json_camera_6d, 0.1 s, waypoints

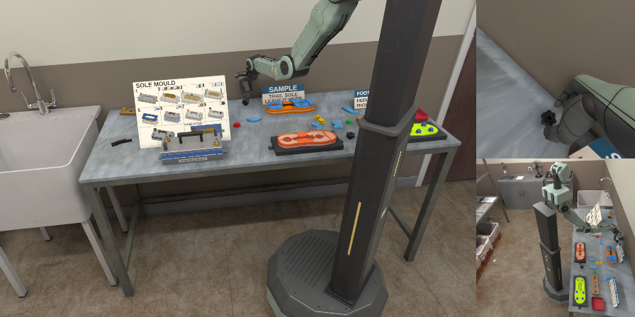R 41 -344 1872, 4 83 56, -28 -53 80, 31, tips 19 22 148, 20 91 150, 8 52 89, -13 48 80. Base. Camera 825, -4 -82 -57
{"arm": {"position": [0.041, -0.344, 1.872], "rotation": [-0.960, 0.190, -0.208, -0.278, -0.529, 0.802], "gripper": 0.031, "thumb": [0.019, 0.022, 0.148], "index": [0.020, 0.091, 0.150], "middle": [0.008, 0.052, 0.089], "ring": [-0.013, 0.048, 0.080]}, "base": [0.000, 0.000, 0.000]}

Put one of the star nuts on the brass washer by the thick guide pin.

{"arm": {"position": [0.042, -0.327, 1.882], "rotation": [-0.962, 0.185, -0.201, -0.270, -0.530, 0.804], "gripper": 0.031, "thumb": [0.019, 0.021, 0.148], "index": [0.020, 0.091, 0.150], "middle": [0.007, 0.052, 0.089], "ring": [-0.013, 0.049, 0.079]}, "base": [0.000, 0.000, 0.000]}
